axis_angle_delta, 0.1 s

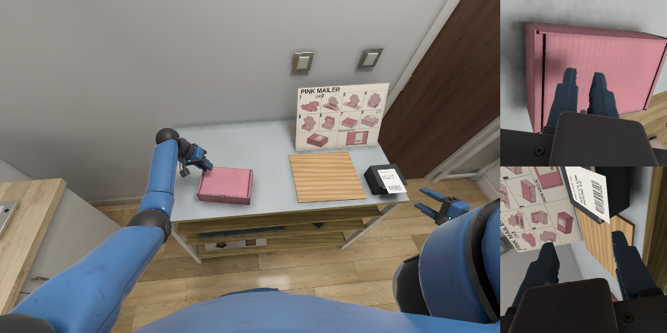R 368 -677 157, 85 19 -48, -50 4 -87, 56. L 639 89 127, 4 -45 -89, -26 -87 42, 16. Base. Head -8 56. Camera 99 -14 887, 56 -8 -82, -14 -99 0

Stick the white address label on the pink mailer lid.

right position: 0.1 0.2 0.1; rotation: -0.94 0.33 0.01 0.3
left position: 0.1 0.2 -0.1; rotation: -0.75 0.66 -0.04 0.1
base: -0.8 -1.6 1.5
